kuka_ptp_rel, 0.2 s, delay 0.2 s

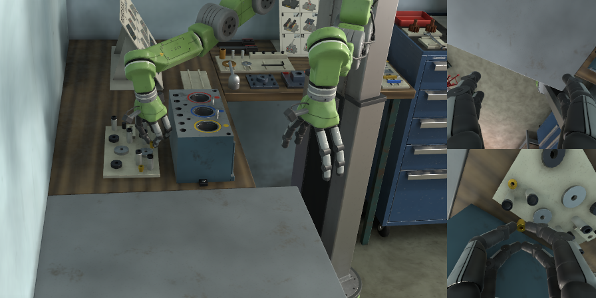R joints -17 22 39 26 136 126 -134, 533 -58 87, -23 -7 -97, 28 -96 0, 11, tips 18 -14 146, 18 13 146, -18 6 144, -18 -7 144. L joints 40 -8 93 30 67 -156 117, 417 480 291, 0 0 -100, 0 -100 0, 126, tips 18 74 147, 18 -74 147, -18 -74 147, -18 74 147. Torso joints 842. Base. Camera 1255 1391 1017, -47 -72 -51, -85 52 6

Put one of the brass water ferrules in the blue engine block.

R: PTP_REL {A1 -0.03, A2 -3.20, A3 10.30, A4 -2.44, A5 -5.50, A6 8.78, A7 -2.11}
R: GRIP(0.0)
